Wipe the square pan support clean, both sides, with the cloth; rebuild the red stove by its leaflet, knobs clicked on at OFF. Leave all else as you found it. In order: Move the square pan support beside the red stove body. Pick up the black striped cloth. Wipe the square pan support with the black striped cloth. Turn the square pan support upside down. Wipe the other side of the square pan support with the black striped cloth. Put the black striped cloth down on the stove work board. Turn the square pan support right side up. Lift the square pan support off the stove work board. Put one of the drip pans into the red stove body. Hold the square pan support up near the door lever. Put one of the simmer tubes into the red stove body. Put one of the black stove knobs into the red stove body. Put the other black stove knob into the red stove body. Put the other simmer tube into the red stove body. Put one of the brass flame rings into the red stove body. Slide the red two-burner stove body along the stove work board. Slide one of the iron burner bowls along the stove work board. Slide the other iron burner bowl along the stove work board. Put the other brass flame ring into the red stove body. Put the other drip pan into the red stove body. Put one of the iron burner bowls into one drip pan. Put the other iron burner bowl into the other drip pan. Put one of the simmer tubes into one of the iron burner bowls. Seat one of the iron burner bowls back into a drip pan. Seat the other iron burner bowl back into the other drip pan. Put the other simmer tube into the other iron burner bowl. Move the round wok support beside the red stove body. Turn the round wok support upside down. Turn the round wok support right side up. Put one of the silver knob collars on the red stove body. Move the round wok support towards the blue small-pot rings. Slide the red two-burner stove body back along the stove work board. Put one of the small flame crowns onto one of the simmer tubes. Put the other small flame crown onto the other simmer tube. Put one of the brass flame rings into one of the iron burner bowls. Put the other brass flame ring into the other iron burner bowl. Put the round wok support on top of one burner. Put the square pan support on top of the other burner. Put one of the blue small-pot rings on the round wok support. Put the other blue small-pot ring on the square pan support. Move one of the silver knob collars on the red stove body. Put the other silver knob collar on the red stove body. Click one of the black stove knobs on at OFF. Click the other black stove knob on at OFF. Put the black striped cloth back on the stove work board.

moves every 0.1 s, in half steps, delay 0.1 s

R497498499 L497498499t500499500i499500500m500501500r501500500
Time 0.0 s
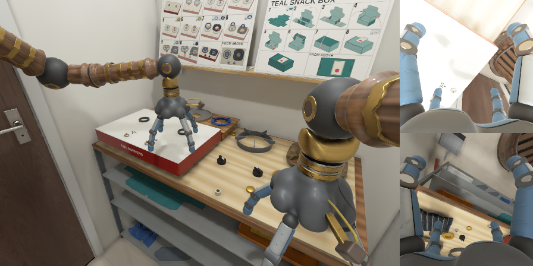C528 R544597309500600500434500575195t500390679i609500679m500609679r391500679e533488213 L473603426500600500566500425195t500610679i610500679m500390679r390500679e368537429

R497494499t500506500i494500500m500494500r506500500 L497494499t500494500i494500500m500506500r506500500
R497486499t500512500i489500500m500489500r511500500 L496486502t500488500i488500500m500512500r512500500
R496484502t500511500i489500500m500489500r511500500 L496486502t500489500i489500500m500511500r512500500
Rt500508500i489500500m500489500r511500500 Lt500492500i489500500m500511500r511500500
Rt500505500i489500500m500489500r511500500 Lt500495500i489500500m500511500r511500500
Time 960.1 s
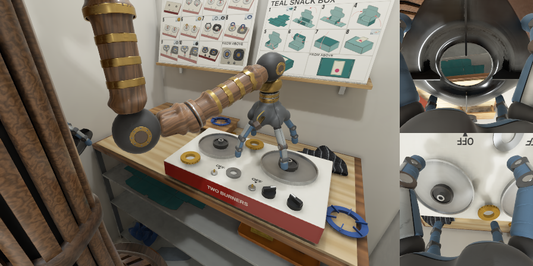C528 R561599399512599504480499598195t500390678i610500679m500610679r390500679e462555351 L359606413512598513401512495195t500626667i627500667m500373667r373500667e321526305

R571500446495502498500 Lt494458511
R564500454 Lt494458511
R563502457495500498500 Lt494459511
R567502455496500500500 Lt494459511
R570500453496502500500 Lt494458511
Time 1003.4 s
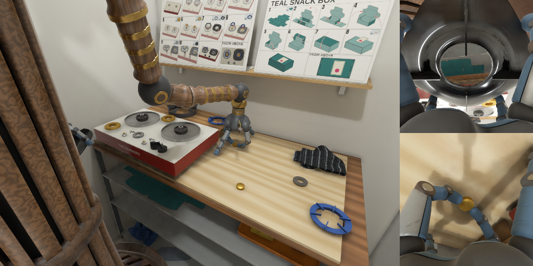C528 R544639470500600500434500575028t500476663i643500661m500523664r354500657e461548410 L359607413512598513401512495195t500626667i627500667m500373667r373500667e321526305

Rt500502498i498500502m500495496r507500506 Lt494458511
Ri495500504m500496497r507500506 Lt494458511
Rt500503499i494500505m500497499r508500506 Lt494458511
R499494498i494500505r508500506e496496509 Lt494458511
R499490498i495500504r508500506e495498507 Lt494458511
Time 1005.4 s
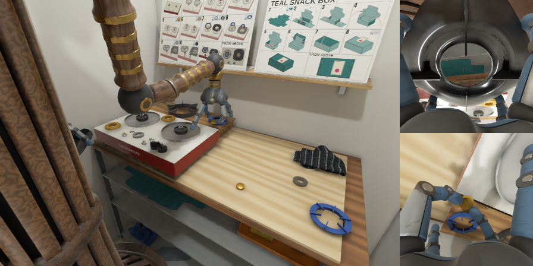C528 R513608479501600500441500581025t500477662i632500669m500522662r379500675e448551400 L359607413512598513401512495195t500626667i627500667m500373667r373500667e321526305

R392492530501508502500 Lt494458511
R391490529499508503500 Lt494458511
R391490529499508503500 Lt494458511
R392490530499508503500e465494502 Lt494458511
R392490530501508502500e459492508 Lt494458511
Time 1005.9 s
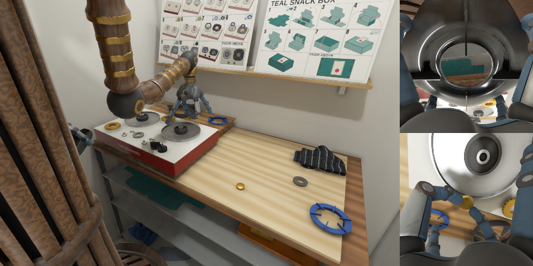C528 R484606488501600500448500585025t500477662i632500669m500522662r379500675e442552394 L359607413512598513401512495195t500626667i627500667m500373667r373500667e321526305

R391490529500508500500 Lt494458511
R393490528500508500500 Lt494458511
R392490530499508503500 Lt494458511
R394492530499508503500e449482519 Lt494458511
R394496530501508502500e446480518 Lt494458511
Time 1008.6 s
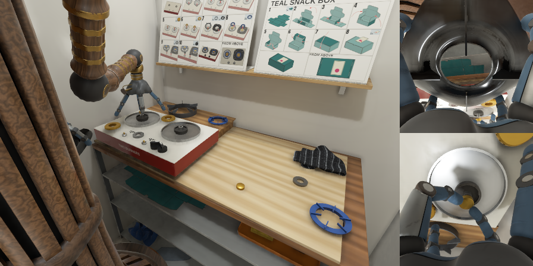C528 R418606507500600500464500593025t500478662i632500669m500522664r379500675e413541404 L358607413512598513401513495195t500626667i627500667m500373668r373500667e321526305

R498512496t500503499m500495496 Lt494458511
R501514497 Lt494458511
R501512497 Lt494458511
R502508499 Lt494458511
R501506497 Lt494458511
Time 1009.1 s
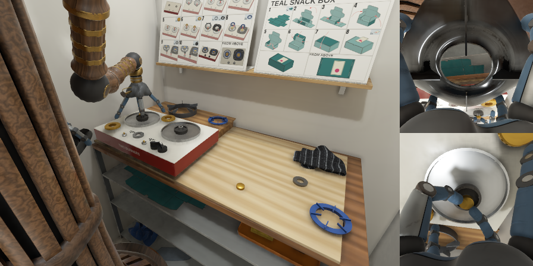C528 R417610507501600500464500593025t500477663i632500669m500522663r379500675e413542403 L358607413512598513401513495195t500626667i627500667m500373668r373500667e321526305

Lt494458511
R503500496 Lt494458511
Lt494458511
Lt494458511
Lt494458511r562499512
Lt494458511
Rt500502499m500498499 Lt494458511
Rt500500501m500499500 Lt494458511
Rt500499500m500501500 Lt494458511
Rt500498500m500502500 Lt494458511
Rt500497500m500503500 Lt494458511
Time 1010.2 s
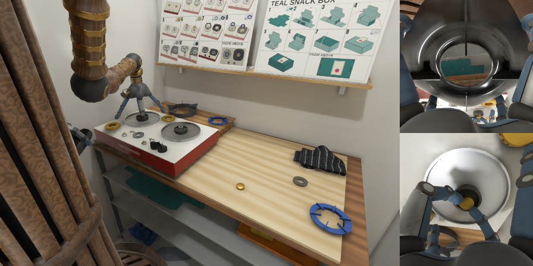C528 R417610507501600500464500593026t500477663i632500669m500522663r379500675e414542403 L358607413512598513401513495195t500626667i627500667m500373667r373500667e321526305

Rt500496500i502500499m500505500r497500498 Lt494458511
Rt500494500i508500494m500507500r487500492 Lt494458511
Rm500506500r484500490 Lt494458511
Ri505500496r483500488 Lt494458511
Ri505500495r488500491 Lt494458511
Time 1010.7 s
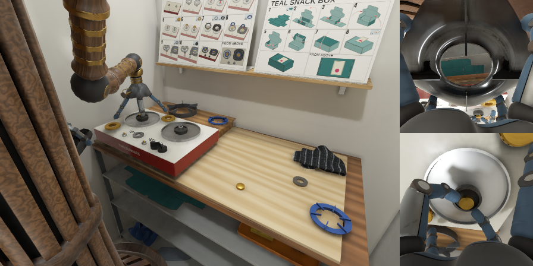C528 R417610507501600500464500593040t500470663i638500664m500530663r365500667e414542403 L358607413512598513401513495195t500626667i627500667m500373667r373500667e321526305

R502494499i506500495r492500493 Lt494458511
R502486499i507500494r495500496 Lt494458511
R503474496 Lt494458511
R505464493e490496498 Lt494458511
R517458485500502500500i501500499 Lt494458511
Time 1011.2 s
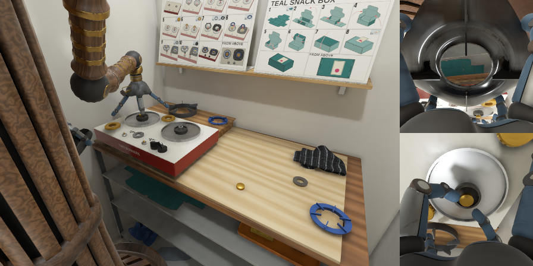C528 R417606507501600500464500593041t500469663i645500659m500530663r354500658e413542403 L358607413512598513401513495195t500626667i627500667m500373667r373500667e321526305

R528456472 Lt494458511
R544464455500502500500i502500498 Lt494458511
R562476441 Lt494458511
R573486431498502501500 Lt494458511
R578492424498504501500e566534444 Lt494458511
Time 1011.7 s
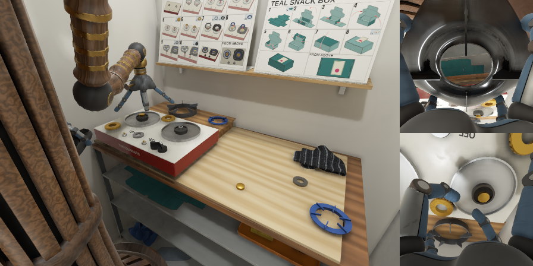C528 R428597497501600501465499594041t500469663i644500659m500530663r354500658e418546396 L358607413512598513401513495195t500626667i627500667m500373667r373500667e321526305

R576494425 Lt494458511
R572494430498504501500 Lt494458511
R567494437 Lt494458511
R557494449 Lt494458511
R546496458498502501500 Lt494458511
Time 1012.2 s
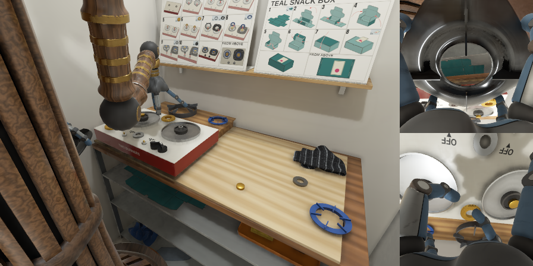C528 R447595479501600501468499595041t500469663i644500659m500530663r354500658e443555380 L359607413512598513401513495195t500626667i627500667m500373667r373500667e321526305

R539496462e613502476 Lt494458511
R542496458498502501500e598496472 Lt494458511
R551496447 Lt494458511
R558494439498502501500 Lt494458511
R568494431 Lt494458511
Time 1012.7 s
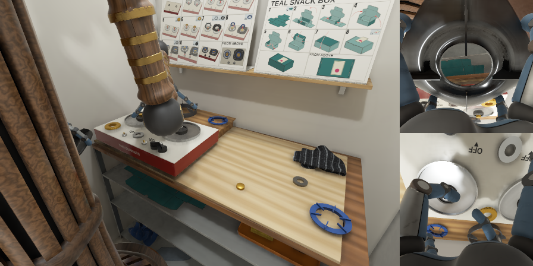C528 R459594467501600501470499595041t500469663i644500659m500530663r354500658e474555370 L359607413512598513401513495195t500626667i627500667m500373667r373500667e321526305

R574496426497504504500 Lt494458511
R575502423e583466421 Lt494458511
R575508423498504501500e576462416 Lt494458511
R573518427e562460414 Lt494458511
R572530430498504501500e548460415 Lt494458511
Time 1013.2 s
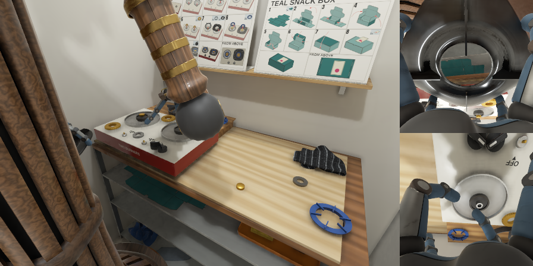C528 R479595448501600501473500596041t500469663i644500659m500530663r354500658e498547350 L359607413512598513401512495195t500626667i627500667m500373667r373500667e321526305

R570536431e540458416 Lt494458511
R570540431498504501500e532458418 Lt494458511
R568540431e525458422 Lt494458511
R568540431500502500500e518458426 Lt494458511
R569540433500504500500e514458430 Lt494458511
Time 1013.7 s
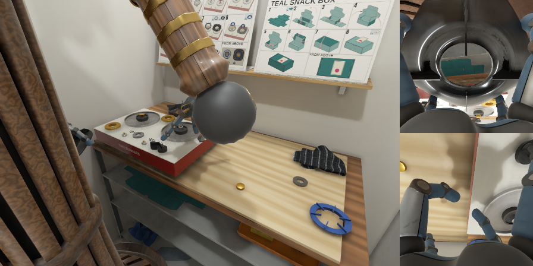C528 R498605429500600500475500597041t500469663i644500659m500530663r354500658e509535328 L359607413512598513401512495195t500626667i627500667m500373667r373500667e321526305

R569540433e498466434 Lt494458511
R569542433500502500500e484474438 Lt494458511
R566542432500504500500 Lt494458511
R568540431 Lt494458511
R569540433500504500500 Lt494458511
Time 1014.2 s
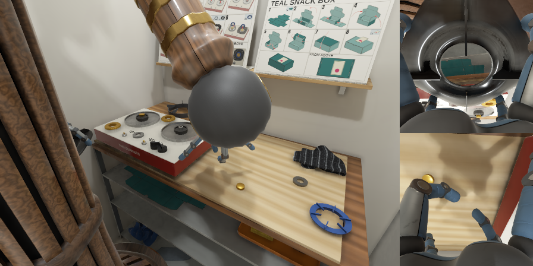C528 R518617410500600500478500598041t500469663i644500659m500531663r354500658e508526310 L359606413512598513401512495195t500626667i627500667m500373667r373500667e321526305

R566540435 Lt494458511
R563540439 Lt494458511
R554538448499502498500 Lt494458511
R540534459 Lt494458511
R526526476 Lt494458511
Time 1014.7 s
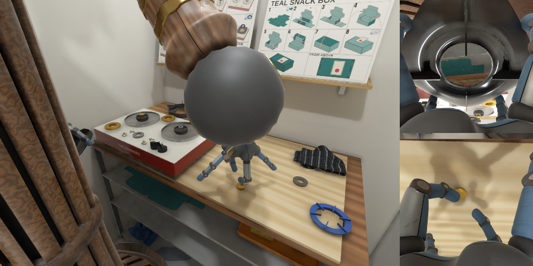C528 R534628394499600500480500598041t500469663i644500659m500530663r354500658e507520302 L359606413512598513401512495195t500626667i627500667m500373667r373500667e321526305

R512518489 Lt494458511
R504508498502502499500e503498501 Lt494458511r562500512
R500502500 Lt494458511
Lt494458511
Lt494458511
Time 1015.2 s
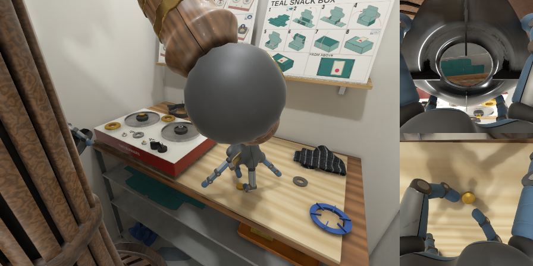C528 R537632391500600500481500598041t500469663i644500659m500530663r354500658e508519301 L359606413512598513401512495195t500626667i627500667m500373668r373500667e321526305

Lt494458511
Lt494458511
R496498502 Lt494458511
R495498503 Lt494458511
R495500503 Lt494458511
Lt494458511
Lt494458511
Lt494458511
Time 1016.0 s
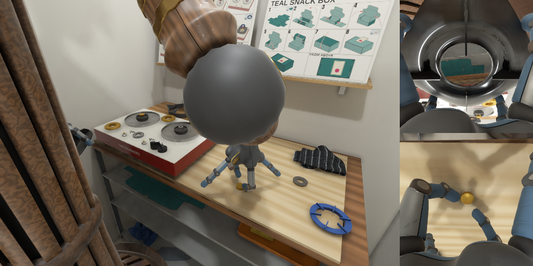C528 R537632392500600500481499598041t500469663i644500659m500530663r354500658e507519301 L359606413512598513401512495195t500626667i627500667m500373668r373500667e321526305

Lt494458511
R499504503 Lt494458511
R498512505497498499500 Lt494458511
R496522506 Lt494458511
R498528505 Lt494458511
R499524503 Lt494458511
R498516501 Lt494458511
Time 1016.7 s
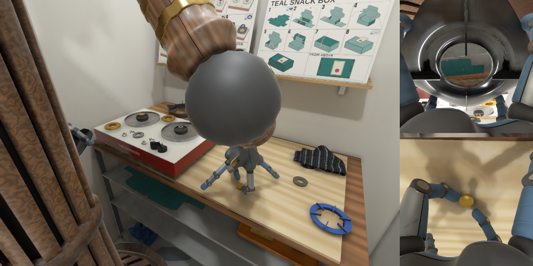C528 R537637392500600499480501598041t500469663i644500659m500530663r354500658e508522304 L359606413512598513401512495195t500626667i627500667m500373668r373500667e321526305

R497508499 Lt494458511r562499512
Lt494458511
Lt494458511
Rt500503500i502500498m500498500 Lt494458511
Rt500505500m500495500 Lt494458511
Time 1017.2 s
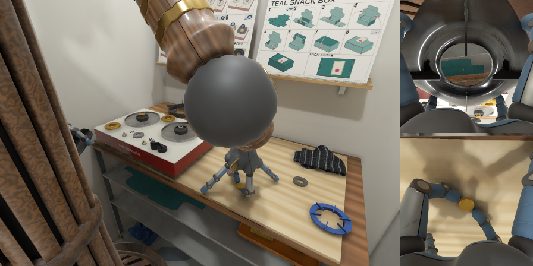C528 R537639392500600499480501598041t500470663i644500659m500530663r354500658e507522304 L359606413512598513401512495195t500626667i627500667m500373667r373500667e321526305

Rt500505500 Lt494458511
Rt500505500m500495500 Lt494458511
Rt500505500m500495500 Lt494458511
Rt500505500m500495500 Lt494458511
Rt500500499m500499499 Lt494458511
Rt500502497i500500499m500496496r503500503 Lt494458511
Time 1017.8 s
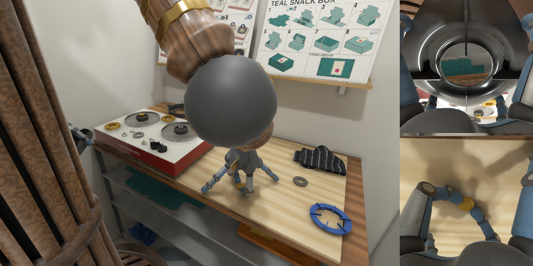C528 R537639392500600499480501598027t500477664i643500660m500524664r354500658e507522304 L359606413512598513401512495195t500626667i627500667m500373667r373500667e321526305

Ri496500503m500495496r507500506 Lt494458511
Rt500503498i494500505r507500506 Lt494458511
Ri496500503r508500506 Lt494458511
R498496501i497500502r508500506 Lt494458511
R498494501r508500506 Lt494458511
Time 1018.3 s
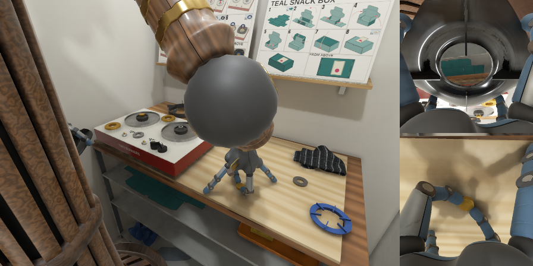C528 R537639392500600499480501598026t500478662i634500667m500523662r363500665e507522304 L359606413512598513401512495195t500626667i627500667m500373667r373500667e321526305

R499486503r508500505 Lt494458511
R497474504 Lt494458511
R489462510 Lt494458511
R478452523i503500498r504500502 Lt494458511
R466446540r505500503 Lt494458511
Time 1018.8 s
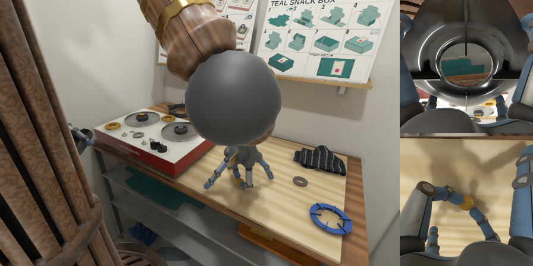C528 R535632394500600500481501598026t500478662i629500671m500523662r373500671e508521303 L359606413512598513401512495195t500626667i627500667m500373667r373500667e321526305

R456444554 Lt494458511
R446446566r504500502 Lt494458511
R441448573 Lt494458511
R439448574e508528547 Lt494458511
R438448572e509528552 Lt494458511
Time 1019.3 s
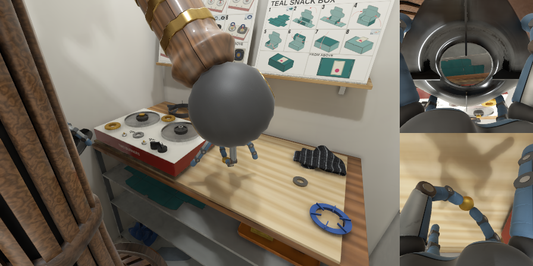C528 R522617410500600500481501598026t500478662i631500670m500523662r379500675e508525309 L359606413512598513401512495195t500626667i627500667m500373667r373500667e321526305

R438450572 Lt494458511
R437454575 Lt494458511
R435462576 Lt494458511
R434470577 Lt494458511
R433480579 Lt494458511
